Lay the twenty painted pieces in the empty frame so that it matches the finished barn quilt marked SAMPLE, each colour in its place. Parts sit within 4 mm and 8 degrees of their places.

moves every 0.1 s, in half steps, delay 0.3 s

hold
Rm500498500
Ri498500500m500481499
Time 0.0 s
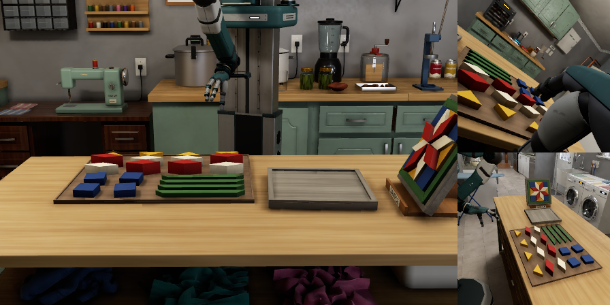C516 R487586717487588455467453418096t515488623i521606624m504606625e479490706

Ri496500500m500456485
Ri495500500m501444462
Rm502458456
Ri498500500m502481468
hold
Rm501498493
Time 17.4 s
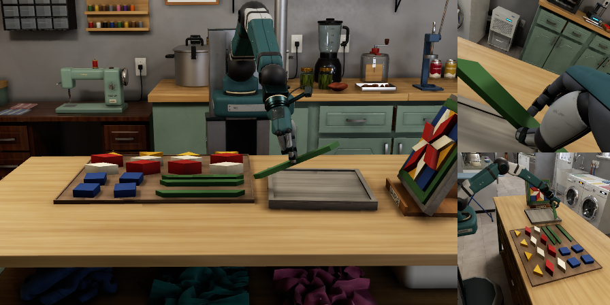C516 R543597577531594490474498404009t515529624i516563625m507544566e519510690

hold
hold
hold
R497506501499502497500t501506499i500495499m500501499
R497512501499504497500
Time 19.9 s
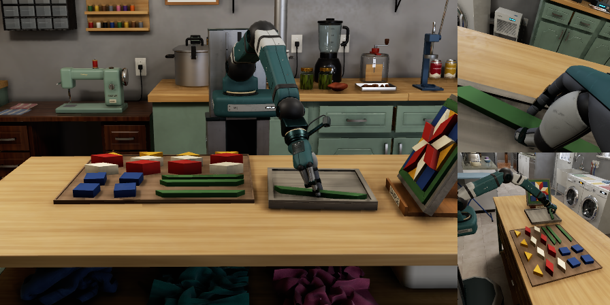C516 R557617574540591488471500404014t515527624i515567625m507545565e526525683

Rm500500506
hold
hold
R493490502504502499500
R482482504511506498500
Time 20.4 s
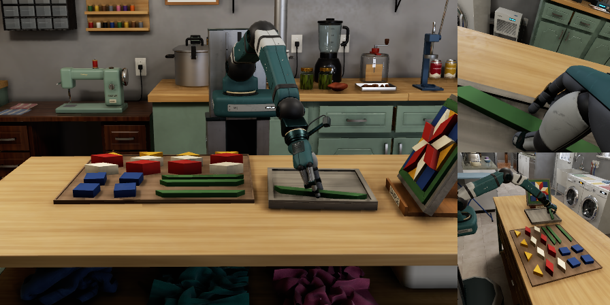C516 R557617574540591488471500404019t515523624i515571625m507544571e526525683

R457480508527518495500
R438486512541526494500
R443498517538524495500
R461510526529518498500
R487510542515508499500
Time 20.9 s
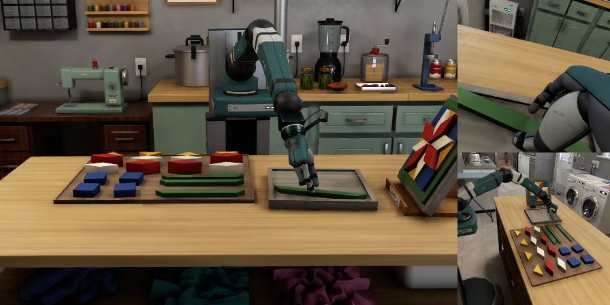C516 R552615575541591495464510407019t515523624i515571625m507543574e524524683

R509506557506500500500
R523502566502496501500
R531502567500492500500
R539500563500490500500
R545500559502490501500
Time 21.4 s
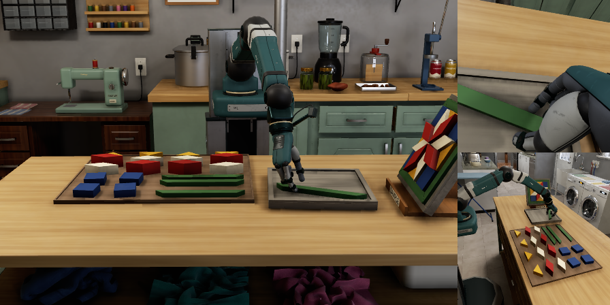C516 R545616585543590509453531417019t515523624i515571625m507543574e521520684

R550500555502490501500
R556500550500490500500
R560500545500488500500
R564500540502488501500
R569500534502486501500
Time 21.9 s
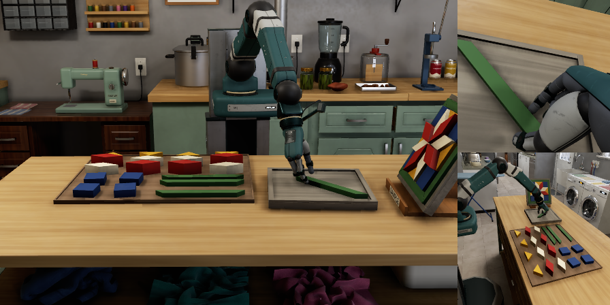C516 R555616602542590512460531414019t515523624i515571625m507543574e526509692

R571500528500486500500
R566500522500488500500
R560500516500490500500
R546500508500492500500
R532498505
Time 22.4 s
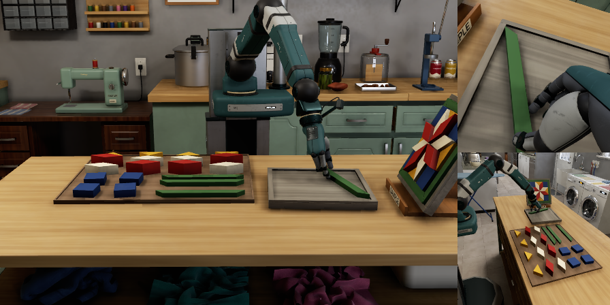C516 R574616613540590518472530409019t515523624i515571625m507543574e534507697

R524498504500498500500
R520500503500496500500
R515500501
R508500501
hold
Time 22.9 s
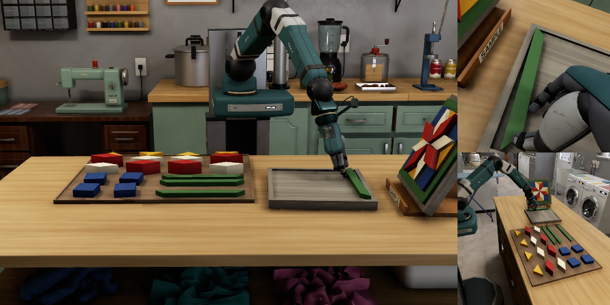C516 R584616615539590520477531408019t515523624i515571625m507543574e538508697

hold
Ri500499500
hold
hold
R502500501
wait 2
R498496499t500501500i501498500
R492490499t500505499i501494499m500500499
R472484501497498503500t500507499i501493499m500500497
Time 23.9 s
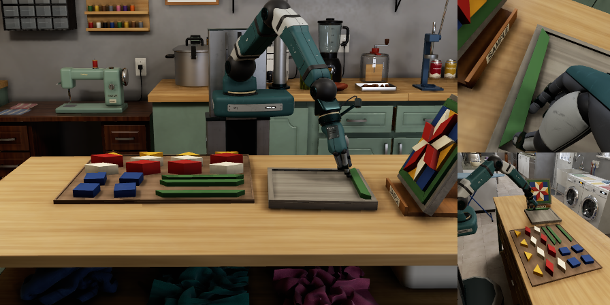C516 R585616615539590520478531407019t515523624i515571626m507543574e539508697

R447480500494494506500t499500500i499500500m500500501
R416484497490490509500
R391492496489488513500t500496501
R378496496488488515500
R374498497488490515500
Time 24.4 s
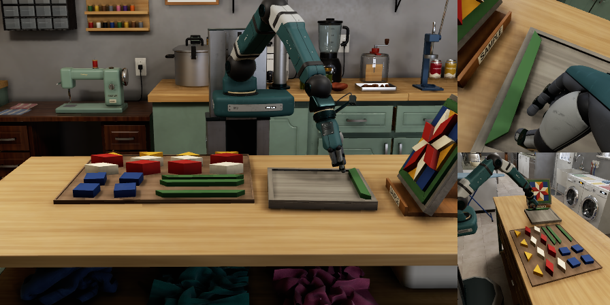C516 R577612615536591519480527406013t515527624i515567625m507543573e533503699

R372498496489490517500
R372500496489490517500
R372498496489490519500
R370500495491490520500
R370500495492490521500
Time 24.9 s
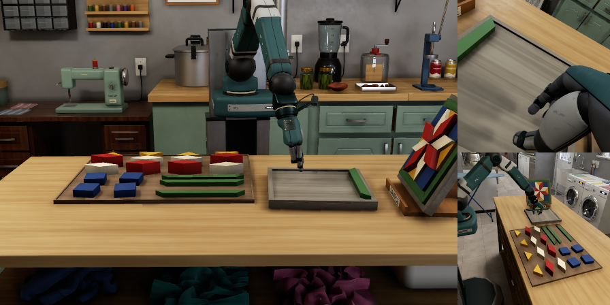C516 R544612613521597511487514402018t515524625i515570625m507543574e520498701

R372500496494490521500
R372500496494492521500
R375500497494492521500
R384502496494492521500
R399502497495492519500
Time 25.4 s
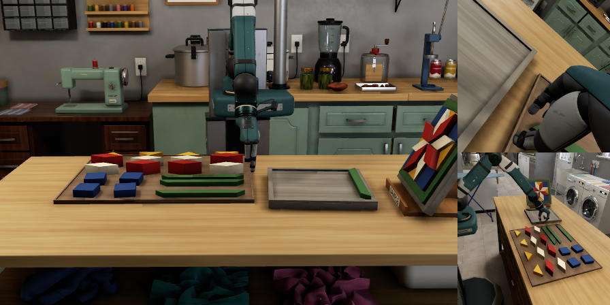C516 R513612612504600505494505400018t515524625i515570625m507543574e509496701

R426502499497496514500
R453502500499498508500
R477500500
R491500501
hold
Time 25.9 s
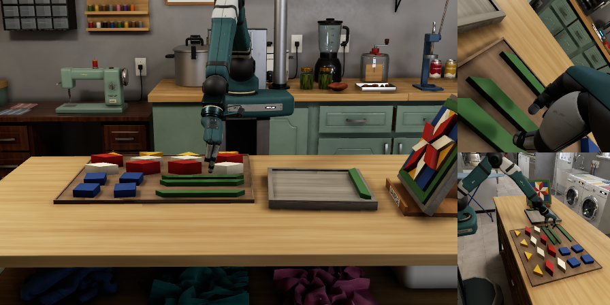C516 R484612610486599500500500400018t515524625i515570625m507543574e499498701

hold
hold
hold
R495510490
R492520480
R490532475
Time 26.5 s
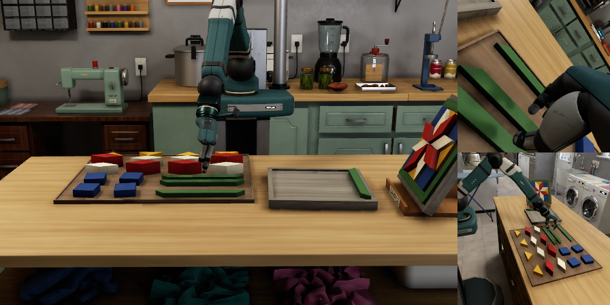C516 R482612611485599500500500400018t515524625i515570625m507543574e498498701

R491536478
R494528487
R499518497
R500508500
hold
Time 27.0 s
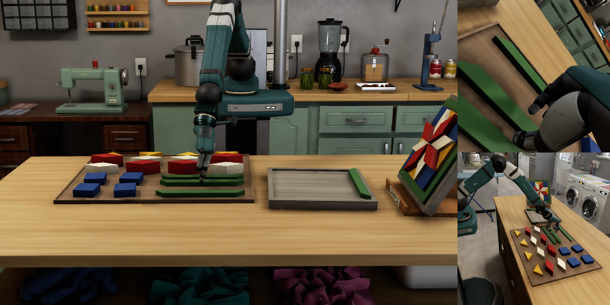C516 R480618606485599500500500400018t515524625i515570625m507543574e497504696

hold
hold
R500500500500500500500t500507500i500495500
hold
Ri501494500
Rt500505500i501494500
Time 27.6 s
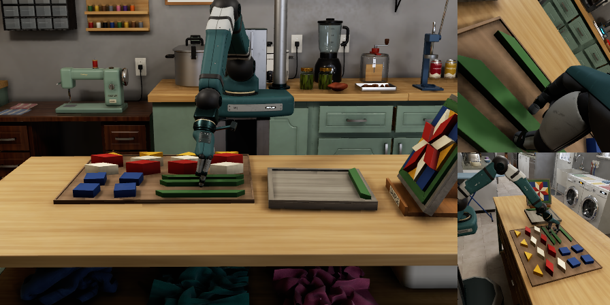C516 R480621605484599500500500400017t515524625i515569625m507543574e496505695

Rt500501499i500498499
Rt500505498i500495498m500500498
Rt501507498i501494498m500500497
hold
Rm500500497
Rm500500497
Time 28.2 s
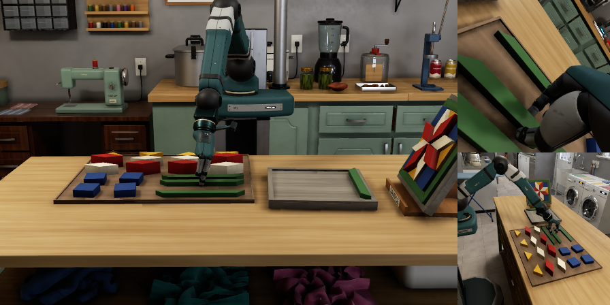C516 R480621605484599500500500400009t515530624i515564625m507543573e496505695

R500498500m500500497
hold
Ri501493498m500500497
R500494500
R500486500
R509472499500498500500i500494499m500501498
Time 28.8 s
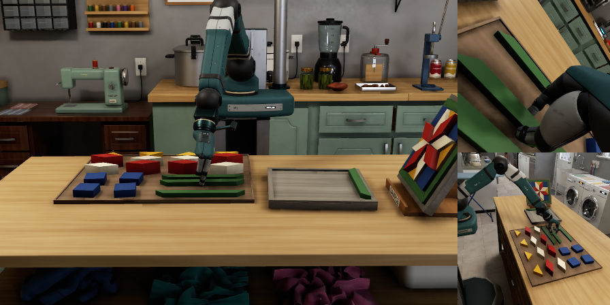C516 R480621605484599500500500400008t516531624i516564625m507544568e496505695

R525456494499494502500
R552452487499486504500
R583458477499478504500
R606474471500474506500
R620486467500470506500
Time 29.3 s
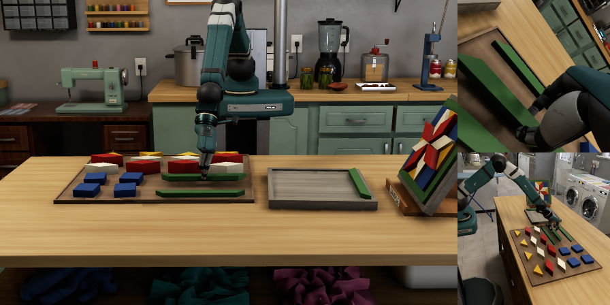C516 R483613604484599499503499400009t516530624i515564625m507545565e500501698

R626496469500470506500
R627498467498470506500
R627500467496470505500
R629502468496470505500
R629500468496472505500
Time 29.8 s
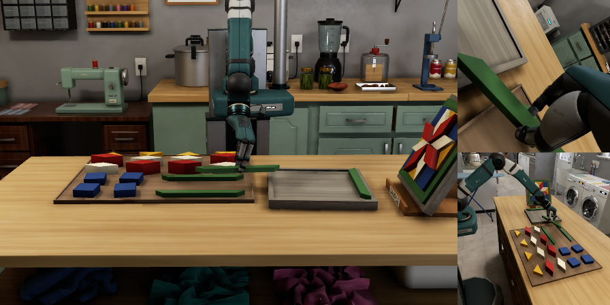C516 R509608597479598494527500404009t516530624i515564626m507545565e509501696

R624500469496474505500
R608504473496476505500
R586510480499482504500
R560512488497488501500
R532514493497494501500
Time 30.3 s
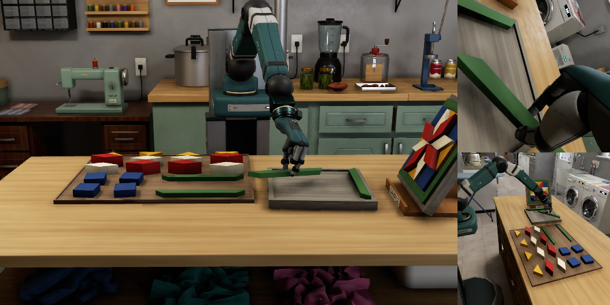C516 R546609588476596485553500415009t516530624i515564626m507545565e525511691

R514510497
R506504500
hold
R502498501500500500500
R500500500
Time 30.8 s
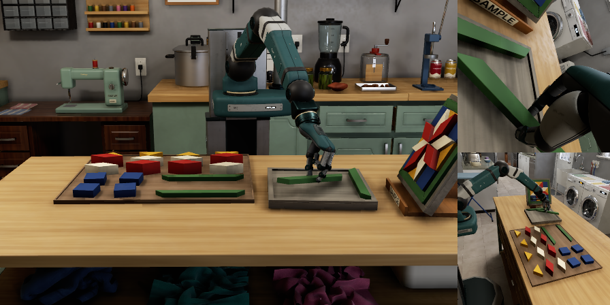C516 R556612585476595482560500420009t516530624i515564626m507545565e529516689

R498506499499498502500
R497514501497496501500
R497522501497496501500
R498528499499498502500
R496524499
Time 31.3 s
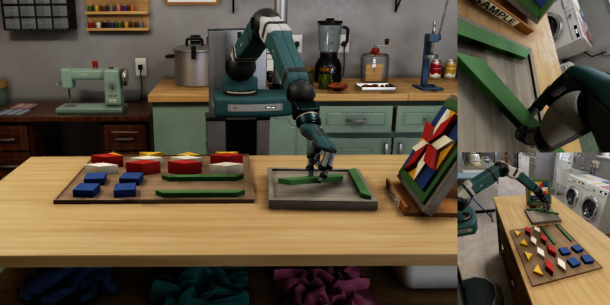C516 R556612585475595481561500421009t516530624i515564626m507545565e529516688

R498512499
hold
hold
Rt500503499i501497499
Rt499500500i500499500
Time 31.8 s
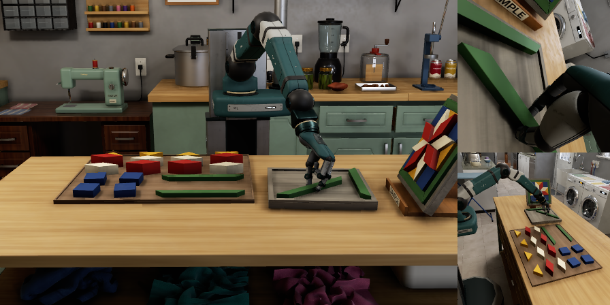C516 R556617585475595480562500421009t516530624i515564626m507545565e529519687

Rt500498500i500502500
Rt500496500i500504500
Rt500493500i500507500m500500502
Ri500505500
Rm499499507
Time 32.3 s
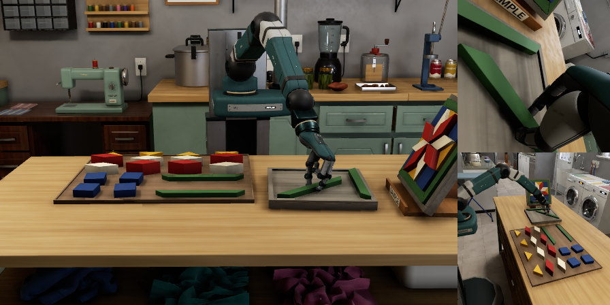C516 R556617585475595480562500421011t515529624i515566626m507545565e529519687

Rt500499500m499499507
hold
Ri500499500
Rm500500502
hold
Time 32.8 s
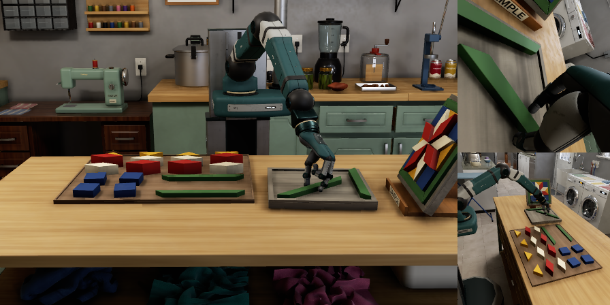C516 R556617585475595480562500421020t515523624i515572626m506543573e529519687

hold
R507488505506500500500
R519478511515500501500
R545480523533500503500
R562488533549500507500
R548502537542500507500
R520514539528502506500
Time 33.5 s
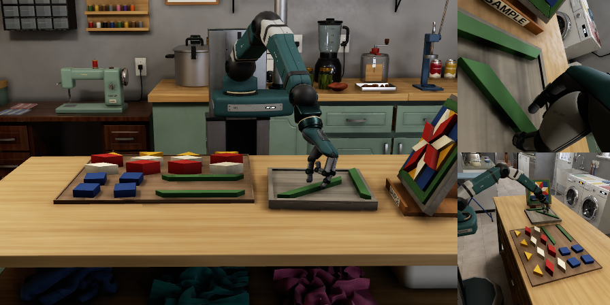C516 R561614588473596492562511422019t515523624i515571626m506543574e532519687

R487512548
R462506557504504501500
R449500558502506501500
R444500554502508501500
R440500548500508500500
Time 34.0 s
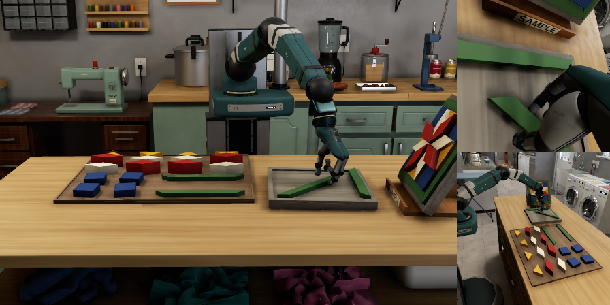C516 R564616599469594514560530426019t515523624i515571626m506543574e535523687

R436498543500510500500
R433498537502510501500
R433500531502510501500
R446500521500508500500
R459500513500508500500
